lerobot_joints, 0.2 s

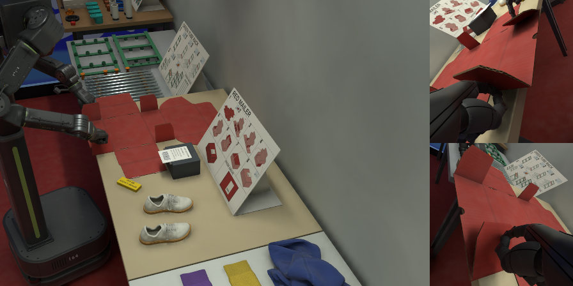R joints -58 13 22 119 65 -44 -65, 161 -298 38, 1 2 -100, 87 49 2, 0, tips 28 66 79, 23 92 102, 5 34 54, -8 32 49, -19 31 46. L joints -5 28 -59 109 9 -45 1, 237 -6 6, 0 -1 -100, -49 87 -1, 0, tips 28 -66 80, 24 -93 102, 4 -34 54, -8 -32 50, -18 -31 46. Torso joints 872. Base. Camera -369 -1810 1241, 47 64 -60, 82 -57 4
{"right_j1.pos": -57.6, "right_j2.pos": 13.0, "right_j3.pos": 21.9, "right_j4.pos": 119.1, "right_j5.pos": 65.4, "right_j6.pos": -44.3, "right_j7.pos": -64.7, "right_grip.pos": 0, "right_thumb_x.pos": 28.0, "right_thumb_y.pos": 65.9, "right_thumb_z.pos": 78.9, "right_index_x.pos": 23.3, "right_index_y.pos": 91.7, "right_index_z.pos": 102.1, "right_middle_x.pos": 4.7, "right_middle_y.pos": 33.5, "right_middle_z.pos": 53.8, "right_ring_x.pos": -8.2, "right_ring_y.pos": 31.7, "right_ring_z.pos": 49.1, "right_little_x.pos": -18.7, "right_little_y.pos": 31.4, "right_little_z.pos": 46.1, "left_j1.pos": -5.4, "left_j2.pos": 28.1, "left_j3.pos": -58.8, "left_j4.pos": 109.1, "left_j5.pos": 8.9, "left_j6.pos": -44.6, "left_j7.pos": 0.9, "left_grip.pos": 0, "left_thumb_x.pos": 27.6, "left_thumb_y.pos": -66.0, "left_thumb_z.pos": 79.7, "left_index_x.pos": 24.1, "left_index_y.pos": -92.7, "left_index_z.pos": 101.6, "left_middle_x.pos": 4.1, "left_middle_y.pos": -33.7, "left_middle_z.pos": 53.7, "left_ring_x.pos": -8.5, "left_ring_y.pos": -31.6, "left_ring_z.pos": 49.5, "left_little_x.pos": -18.4, "left_little_y.pos": -31.3, "left_little_z.pos": 46.0, "t1.pos": 872.2, "forward.pos": 0.0, "left.pos": 0.0, "turn_left.pos": 0.0}

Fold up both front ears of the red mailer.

{"right_j1.pos": -55.4, "right_j2.pos": 12.0, "right_j3.pos": 18.2, "right_j4.pos": 116.1, "right_j5.pos": 61.5, "right_j6.pos": -41.5, "right_j7.pos": -65.1, "right_grip.pos": 0, "right_thumb_x.pos": 28.0, "right_thumb_y.pos": 65.8, "right_thumb_z.pos": 78.9, "right_index_x.pos": 24.9, "right_index_y.pos": 93.3, "right_index_z.pos": 101.4, "right_middle_x.pos": 4.8, "right_middle_y.pos": 33.4, "right_middle_z.pos": 53.7, "right_ring_x.pos": -8.2, "right_ring_y.pos": 31.7, "right_ring_z.pos": 49.0, "right_little_x.pos": -18.5, "right_little_y.pos": 31.4, "right_little_z.pos": 46.8, "left_j1.pos": -7.3, "left_j2.pos": 26.9, "left_j3.pos": -58.4, "left_j4.pos": 114.0, "left_j5.pos": 7.9, "left_j6.pos": -47.6, "left_j7.pos": 3.0, "left_grip.pos": 0, "left_thumb_x.pos": 28.0, "left_thumb_y.pos": -65.3, "left_thumb_z.pos": 80.5, "left_index_x.pos": 24.0, "left_index_y.pos": -89.6, "left_index_z.pos": 103.4, "left_middle_x.pos": 4.2, "left_middle_y.pos": -33.7, "left_middle_z.pos": 53.6, "left_ring_x.pos": -8.6, "left_ring_y.pos": -31.8, "left_ring_z.pos": 49.6, "left_little_x.pos": -17.7, "left_little_y.pos": -31.4, "left_little_z.pos": 46.8, "t1.pos": 872.4, "forward.pos": -0.1, "left.pos": 0.0, "turn_left.pos": 0.0}
